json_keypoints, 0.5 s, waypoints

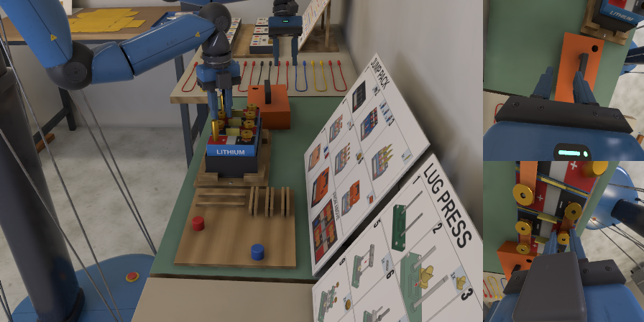R 454 -21 117, 0 0 -100, -93 -37 0, 25. L 636 218 160, -2 -41 -91, -100 4 0, 40. Base. Camera 512 -1028 570, -1 86 -51, 100 -1 -4
{"right": {"points": [454.3, -21.5, 236.6, 474.9, -12.9, 116.7, 433.5, -29.6, 116.6]}, "left": {"points": [637.9, 267.2, 269.7, 605.7, 219.4, 160.2, 666.1, 217.2, 160.1]}, "base": [0.0, 0.0, 0.000]}

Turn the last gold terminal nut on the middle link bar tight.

{"right": {"points": [454.3, -22.5, 236.2, 467.2, -32.5, 116.2, 441.6, -11.9, 116.2]}, "left": {"points": [637.8, 266.8, 270.0, 605.6, 219.1, 160.5, 666.1, 216.9, 160.4]}, "base": [0.0, -0.1, 0.000]}
